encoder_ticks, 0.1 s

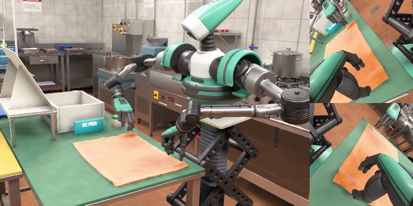R joints 53 81 -62 125 108 -58 -59, 347 -204 58, 0 0 -100, -1 100 0, 50, tips 15 14 124, 24 79 125, 7 80 125, -10 41 65, -22 40 59. L joints 40 78 -48 127 102 -59 -53, 341 184 58, 0 0 -100, -2 100 0, 50, tips 15 -14 124, 24 -80 126, 6 -80 125, -10 -40 66, -21 -39 60. Torso joints 236. Base. Camera 1044 1118 548, -53 -82 -24, -84 54 3
2653,2973,1346,3465,3272,1389,1373,50,15,14,124,24,79,125,7,80,125,-10,41,65,-22,40,59,2499,2939,1503,3495,3207,1379,1445,50,15,-14,124,24,-80,126,6,-80,125,-10,-40,66,-21,-39,60,236,0,0,2048

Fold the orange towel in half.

2700,2876,1347,3345,3263,1330,1375,50,15,14,124,23,79,125,7,80,125,-10,41,65,-21,40,58,2572,2827,1491,3375,3185,1295,1445,51,15,-15,124,24,-80,126,7,-80,125,-10,-40,66,-21,-39,60,236,0,0,2048
